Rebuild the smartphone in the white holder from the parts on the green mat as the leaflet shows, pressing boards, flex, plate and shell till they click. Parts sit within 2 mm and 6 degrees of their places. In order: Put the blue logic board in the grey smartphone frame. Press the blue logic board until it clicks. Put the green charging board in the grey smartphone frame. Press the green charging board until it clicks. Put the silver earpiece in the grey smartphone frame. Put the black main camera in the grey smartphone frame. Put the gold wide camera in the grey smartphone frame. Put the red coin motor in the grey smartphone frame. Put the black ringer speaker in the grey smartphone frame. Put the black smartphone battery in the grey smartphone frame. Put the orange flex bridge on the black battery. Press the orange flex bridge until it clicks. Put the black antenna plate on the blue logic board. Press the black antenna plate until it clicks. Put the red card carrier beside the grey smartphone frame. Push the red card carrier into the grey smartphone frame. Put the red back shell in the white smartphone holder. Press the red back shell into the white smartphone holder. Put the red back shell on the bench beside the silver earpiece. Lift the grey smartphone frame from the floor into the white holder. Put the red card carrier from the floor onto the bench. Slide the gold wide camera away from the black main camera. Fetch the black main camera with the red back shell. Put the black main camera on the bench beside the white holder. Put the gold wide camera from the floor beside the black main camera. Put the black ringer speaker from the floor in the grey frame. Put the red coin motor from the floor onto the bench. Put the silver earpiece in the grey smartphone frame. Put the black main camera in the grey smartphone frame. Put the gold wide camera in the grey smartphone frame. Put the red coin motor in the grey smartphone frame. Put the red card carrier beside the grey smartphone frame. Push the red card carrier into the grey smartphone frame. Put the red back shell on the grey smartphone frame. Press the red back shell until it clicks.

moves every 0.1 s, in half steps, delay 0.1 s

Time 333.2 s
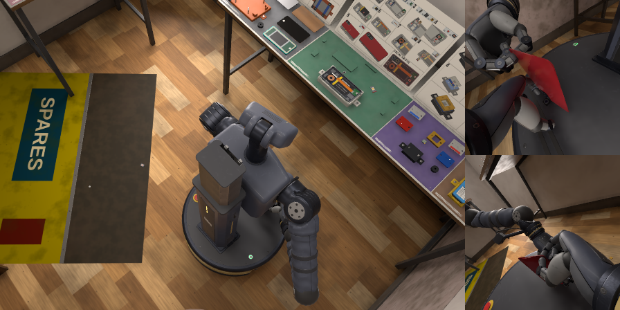C566 R556937386424541551556500583000t518538606i519550608m507543569r491540560l480539555e579873277 L556966391477596485448501585069t515495624i524411625m506411625r490460566l478461559e495898465

Rm500500497r499501498l500500498
hold
hold
Rm500501498r500501499l500501499 L510496519499500502500t500508500i500492500m500492500
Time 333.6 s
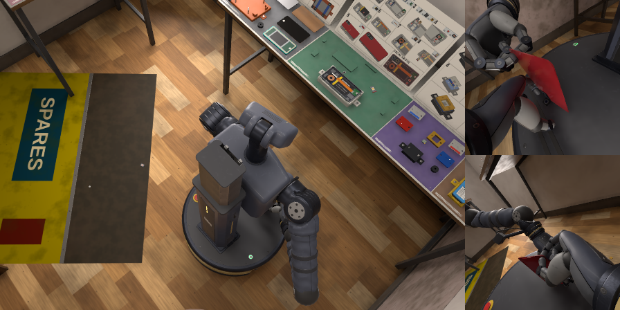C566 R556937386424541551556500583000t518538606i519550608m507544565r490541558l479540552e579873277 L556966391477596485448501585069t515495624i524411625m506411625r490460566l478461559e495898465

L518494537493498505500t500510500i500490500m500490500
L518490537481490518500i500492500
Rm500501499r500501499l500501499 L512488526469484532500
L507484517463482536500
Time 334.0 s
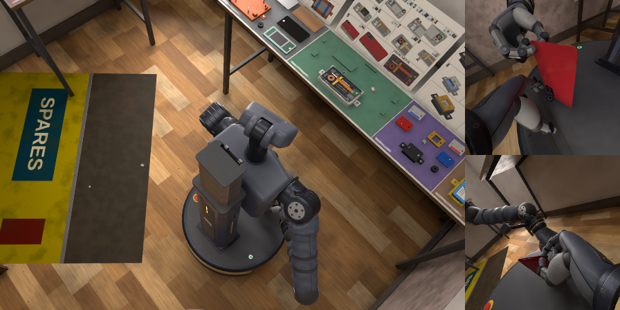C566 R556937386424541551556500583000t517538606i519550608m507545563r490541557l478541551e579873277 L558964396469592475444504582088t515505624i524401625m506401625r490460566l478461559e497897468

L504484511458480538500
L499486507457478540500
L499488504457478540500
L497488503457480540500
